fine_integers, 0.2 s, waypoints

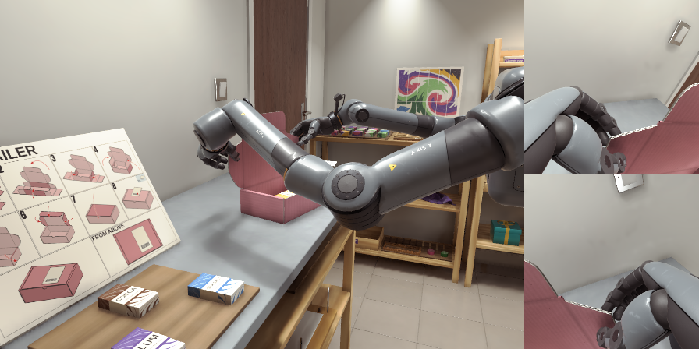R 669 -263 1030, 28 77 -58, 94 -35 0, 18, tips 17 30 123, 25 63 125, 6 65 124, -14 63 121. L 734 44 1032, -14 -81 -57, -99 17 1, 18, tips 17 -30 123, 25 -64 125, 6 -65 124, -14 -63 121. Base. Camera 173 938 1240, 45 -86 -24, -89 -46 -1
66944,-26270,102977,-19746,-13665,-10199,1784,1699,3005,12308,2499,6337,12475,560,6542,12416,-1402,6316,12125,73445,4413,103159,14830,-17501,7630,1809,1694,-3002,12281,2503,-6377,12459,560,-6545,12426,-1404,-6334,12106,0,0,0

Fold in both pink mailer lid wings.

66930,-26306,102968,-19744,-13668,-10199,1154,1702,3220,12288,2450,5840,12457,560,6186,12417,-1302,5721,12125,73422,4410,103167,14828,-17501,7629,1244,1718,-3142,12341,2501,-5946,12443,560,-6190,12427,-1402,-5813,12107,2,0,2
